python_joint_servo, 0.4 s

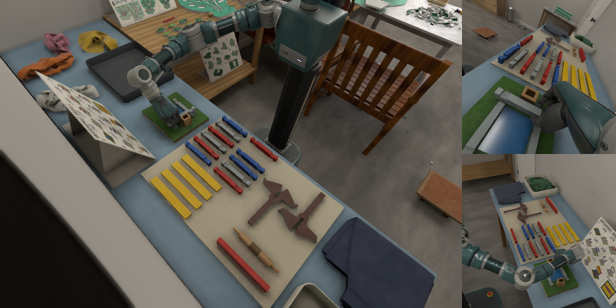R joints 65 39 -61 58 105 -91 -70, 576 -203 53, -23 -1 -97, 2 100 -1, 5, tips 15 32 125, 16 60 126, 6 44 72, -10 41 63, -21 39 57. Torso joints 638. Base. Camera 958 439 835, -44 -36 -82, -70 72 6
arm.servo_j([1.136, 0.673, -1.064, 1.004, 1.836, -1.591, -1.225])
arm.gripper.move(0.005)
arm.move_thumb(0.015, 0.032, 0.125)
arm.move_index(0.016, 0.060, 0.126)
arm.move_middle(0.006, 0.044, 0.072)
arm.move_ring(-0.010, 0.041, 0.063)
arm.move_little(-0.021, 0.039, 0.057)
torso.move(0.638)
base.move(0.000, 0.000, 0.000)

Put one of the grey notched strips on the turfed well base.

arm.servo_j([1.121, 0.665, -1.064, 0.988, 1.828, -1.580, -1.244])
arm.gripper.move(0.002)
arm.move_thumb(0.016, 0.034, 0.124)
arm.move_index(0.015, 0.058, 0.125)
arm.move_little(-0.021, 0.039, 0.058)
